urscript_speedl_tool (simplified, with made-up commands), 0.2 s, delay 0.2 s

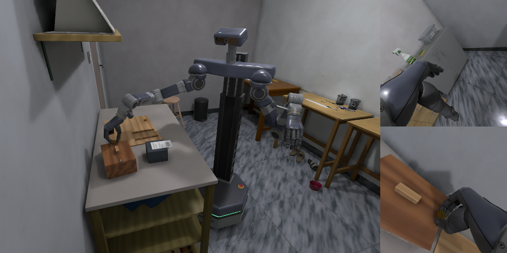R -405 581 990, 0 100 0, -88 0 -48, 14, tips 20 31 125, 20 63 126, 3 57 125, -10 42 62, -21 40 56. L 500 508 888, -6 98 -19, 28 20 94, 96, tips 15 12 123, 21 -106 124, 4 -106 125, -13 -107 122, -28 -104 102. Base. Camera 680, 1 44 90, 100 -3 0

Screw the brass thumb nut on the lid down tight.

right: speedl(in_tool([0.000, 0.000, 0.000, 0.00, 0.00, 0.00]), a=5)
right: rq_move(194)
right: set_thumb([-0.018, -0.005, -0.001])
right: set_index([0.015, -0.005, 0.000])
right: set_middle([0.012, 0.016, -0.004])
right: set_ring([0.000, 0.000, 0.000])
right: set_little([0.000, 0.000, 0.000])
left: speedl(in_tool([0.000, 0.000, 0.000, 0.00, 0.00, 0.00]), a=5)
left: rq_move(0)
left: set_thumb([0.000, 0.000, 0.000])
left: set_index([0.000, 0.000, 0.000])
left: set_middle([0.000, 0.000, 0.000])
left: set_ring([0.000, 0.000, 0.000])
left: set_little([0.000, 0.000, 0.000])
set_base([0.000, 0.000, 0.00])
